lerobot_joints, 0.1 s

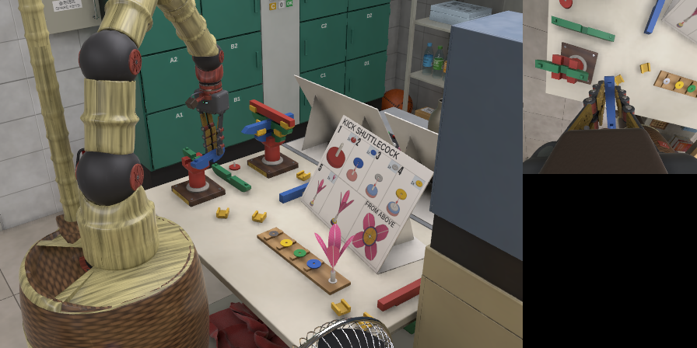R joints -46 17 29 90 -1 44 21, 432 414 211, 0 -1 -100, 44 -90 1, 19. Torso joints 291. Base. Camera -177 -1082 983, 40 79 -47, 88 -47 -3
{"j1.pos": -46.1, "j2.pos": 17.1, "j3.pos": 29.0, "j4.pos": 89.9, "j5.pos": -0.8, "j6.pos": 44.1, "j7.pos": 20.6, "grip.pos": 14, "t1.pos": 291.3, "forward.pos": 0.0, "left.pos": 0.0, "turn_left.pos": 0.0}

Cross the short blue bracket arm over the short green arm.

{"j1.pos": -48.9, "j2.pos": 22.7, "j3.pos": 26.8, "j4.pos": 83.2, "j5.pos": 0.0, "j6.pos": 47.5, "j7.pos": 32.6, "grip.pos": 8, "t1.pos": 291.3, "forward.pos": 0.2, "left.pos": -0.1, "turn_left.pos": 0.0}
